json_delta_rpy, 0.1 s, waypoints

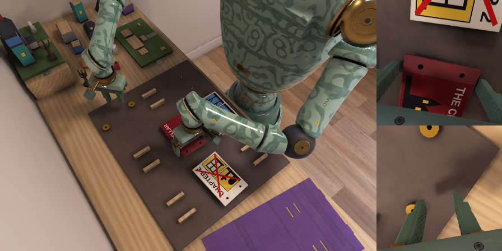R 543 -249 56, 1 0 -100, 60 -80 1, 38. L 447 58 36, 0 0 -100, 99 -12 0, 110. Base. Camera 717 342 823, -34 -38 -86, -74 67 0

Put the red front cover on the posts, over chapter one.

{"right": {"position": {"x": -1.0, "y": 0.4, "z": 0.3}, "rotation": {"roll": 0.0, "pitch": 0.2, "yaw": 0.0}, "grip": 0.35}, "left": {"position": {"x": 0.1, "y": 0.0, "z": -0.1}, "rotation": {"roll": 0.0, "pitch": -0.1, "yaw": 0.0}}, "base": {"forward": -0.3, "left": 0.2, "turn_left": 0.0}}
